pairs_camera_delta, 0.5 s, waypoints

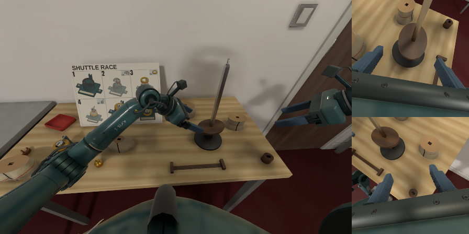R 352 -1 420, -47 26 84, 67 -51 54, 74. L 71 9 501, 74 34 58, 27 65 -71, 105. Base. Head -4 42. Camera 487, 0 -74 -67

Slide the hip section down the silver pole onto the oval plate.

R: position x=-46 y=+5 z=+69 rotation rx=+8.6 ry=-5.1 rz=+4.3 grip=+35 | L: position x=-47 y=+3 z=-2 rotation rx=-0.1 ry=+0.0 rz=+0.1 | base forward=+0 left=+0 turn_left=+0.0
